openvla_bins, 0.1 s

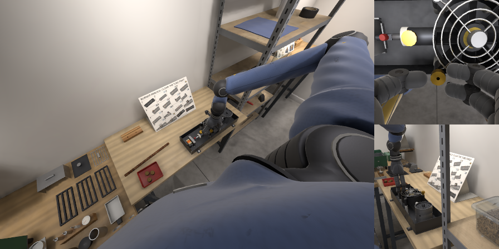R 171 50 893, 0 57 82, 84 -44 31, 24, tips 0 -24 159, 15 22 160, -15 23 160. Base. Head -24 55. Camera 1714, 0 -57 -82

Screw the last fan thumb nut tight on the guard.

128 128 128 128 128 128 38 128 130 128 128 126 128 128 126 128 128 128 128 128 128
